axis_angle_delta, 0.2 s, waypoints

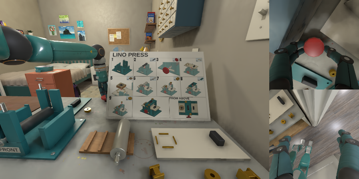R 367 -150 208, 33 6 -94, 20 -98 0, 126, tips 0 -75 146, 12 74 147, -12 74 147. L 469 600 29, 10 -2 -99, -27 -96 0, 51, tips 0 35 146, 12 -34 147, -12 -33 147. Base. Head 46 19. Camera 173 67 269, 66 68 -32, 72 -70 0

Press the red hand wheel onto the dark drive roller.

right position: 0.0 0.0 0.0; index: 0.0 0.0 0.0; middle: 0.0 0.0 0.0
left position: 0.0 0.0 0.0; gripper: 3.4; thumb: 0.0 -3.6 -1.4; index: 0.0 2.7 -0.8; middle: 0.0 2.6 -0.8
base: 0.0 0.0 0.0
head: -0.1 0.0
